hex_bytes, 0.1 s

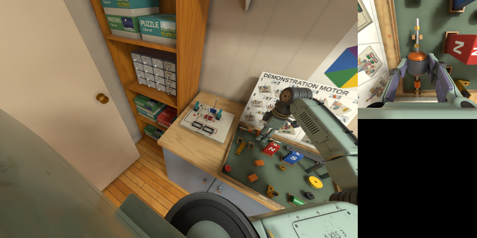R 445 515 380, 0 100 0, -53 0 -85, 46. Base. Camera 558, 0 72 69, 100 0 0

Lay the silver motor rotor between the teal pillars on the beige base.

8018027D5800800800B3F800800800
